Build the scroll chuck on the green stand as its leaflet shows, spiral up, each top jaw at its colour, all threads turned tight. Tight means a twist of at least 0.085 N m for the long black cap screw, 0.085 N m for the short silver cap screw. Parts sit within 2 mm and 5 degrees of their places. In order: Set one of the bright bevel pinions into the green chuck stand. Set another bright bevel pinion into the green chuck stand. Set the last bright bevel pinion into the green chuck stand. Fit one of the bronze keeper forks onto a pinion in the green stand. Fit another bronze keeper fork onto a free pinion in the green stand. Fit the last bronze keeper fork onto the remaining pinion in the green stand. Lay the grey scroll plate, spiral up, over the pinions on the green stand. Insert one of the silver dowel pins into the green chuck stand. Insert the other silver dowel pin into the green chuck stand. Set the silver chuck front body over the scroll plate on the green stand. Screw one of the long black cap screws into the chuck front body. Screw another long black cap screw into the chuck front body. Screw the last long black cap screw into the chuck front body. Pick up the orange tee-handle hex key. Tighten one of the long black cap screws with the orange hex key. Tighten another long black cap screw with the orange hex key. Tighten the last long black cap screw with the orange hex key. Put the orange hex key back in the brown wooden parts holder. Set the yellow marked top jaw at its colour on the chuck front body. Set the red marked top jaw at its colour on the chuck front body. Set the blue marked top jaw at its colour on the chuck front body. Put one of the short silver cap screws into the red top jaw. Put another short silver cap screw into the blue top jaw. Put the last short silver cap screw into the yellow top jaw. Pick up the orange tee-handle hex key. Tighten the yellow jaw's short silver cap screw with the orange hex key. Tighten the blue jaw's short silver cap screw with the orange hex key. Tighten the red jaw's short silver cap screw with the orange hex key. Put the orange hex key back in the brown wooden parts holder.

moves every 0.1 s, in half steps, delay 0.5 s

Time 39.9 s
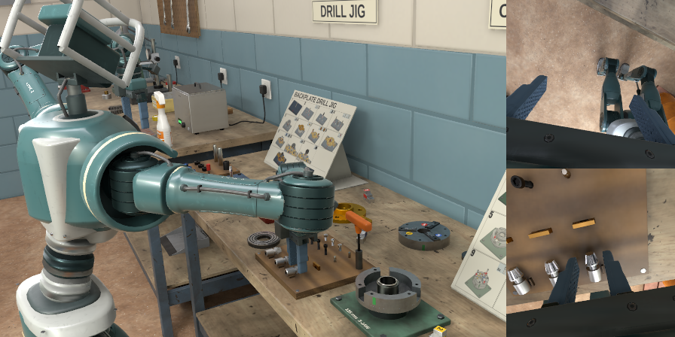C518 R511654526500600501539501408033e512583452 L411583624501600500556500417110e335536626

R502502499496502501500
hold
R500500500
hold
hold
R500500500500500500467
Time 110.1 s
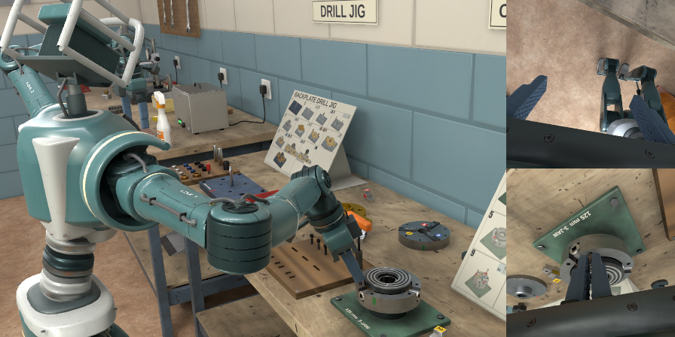C518 R538639485539592500497502600005e486579418 L411583624501600500556500417110e335536626

R500506500
R500504500
R500502500
hold
hold
R500502500501500502510
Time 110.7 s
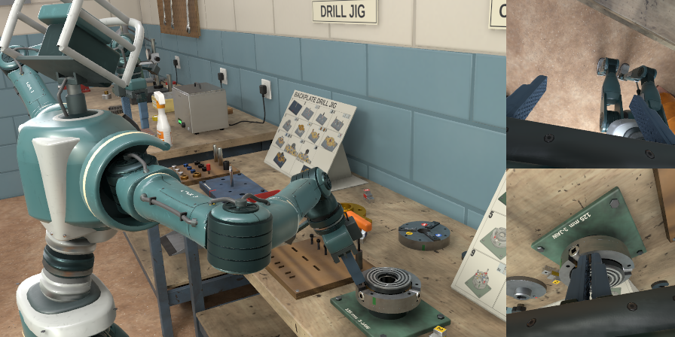C518 R538640485539592500497502600005e486579418 L411583624501600500556500417110e335536626

R500502500501500502508
R500500500500500500500
hold
hold
hold
R500490500
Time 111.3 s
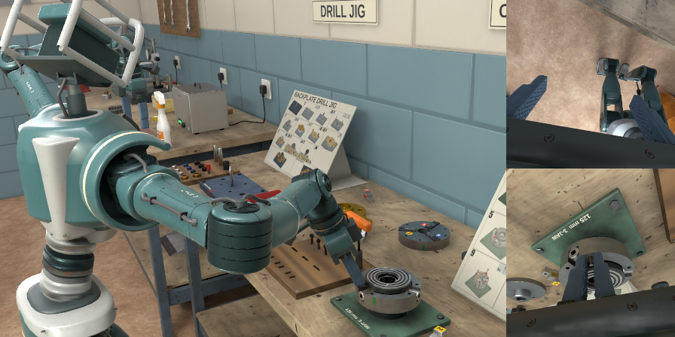C518 R538640485539592500497501600013e486579418 L411583624501600500556500417110e335536626

R500478503
R499460513501504502500
R496448530501508504500
R492448562500514507500
R490458590501520509500e577460578
R490464607501524512500
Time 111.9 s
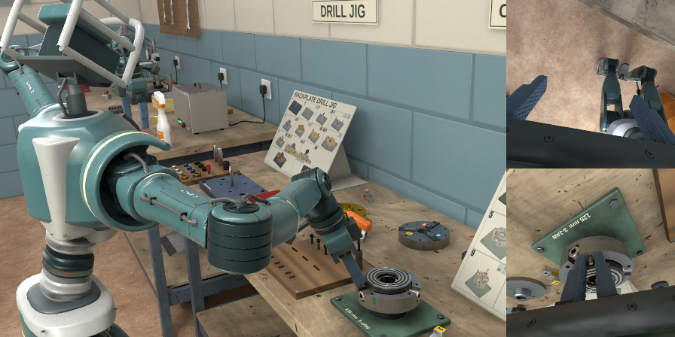C518 R538638486539592500497501600013e486579418 L411583624501600500556500417110e335536626

R488464611501526512500
R486466612504526512500
R486470612505526511500e550462612
R488486611505526511500
R489506606505524511500
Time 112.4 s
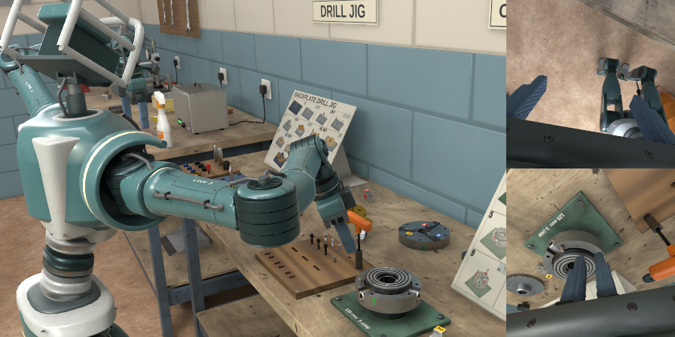C518 R537626503533594496511501599013e501572433 L411583624501600500556500417110e335536626

R493552573503516508500
R498590536502508503500
R501604509
R501594502
R502576499
